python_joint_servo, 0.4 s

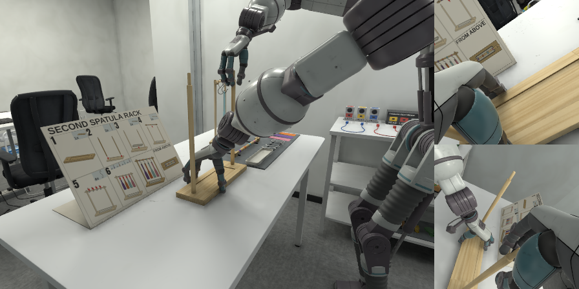R joints 120 23 -117 105 85 -33 28, 629 127 362, 0 -1 -100, 51 86 0, 30, tips 21 33 153, 33 82 154, 9 83 155. L joints 75 58 -102 93 36 -29 56, 682 329 19, 1 -1 -100, -97 23 -1, 107, tips 21 6 153, 30 -124 155, 6 -120 155. Torso joints 551. Base. Camera 420 1089 420, 27 -91 -30, -96 -28 -1
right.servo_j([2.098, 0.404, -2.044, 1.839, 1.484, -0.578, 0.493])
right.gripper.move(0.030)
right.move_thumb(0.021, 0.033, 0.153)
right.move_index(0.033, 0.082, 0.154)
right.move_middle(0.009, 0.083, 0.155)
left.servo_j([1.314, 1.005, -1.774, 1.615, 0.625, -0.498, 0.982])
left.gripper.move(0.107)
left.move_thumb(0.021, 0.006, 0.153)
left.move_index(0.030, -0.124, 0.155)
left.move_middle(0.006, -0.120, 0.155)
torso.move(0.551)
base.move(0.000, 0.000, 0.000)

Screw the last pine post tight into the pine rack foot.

right.servo_j([1.937, 0.438, -1.869, 1.701, 1.924, -0.705, -0.354])
left.servo_j([1.318, 0.997, -1.786, 1.602, 0.648, -0.500, 0.970])
left.gripper.move(0.093)
left.move_thumb(0.022, -0.012, 0.156)
left.move_index(0.029, -0.119, 0.157)
left.move_middle(0.006, -0.112, 0.155)
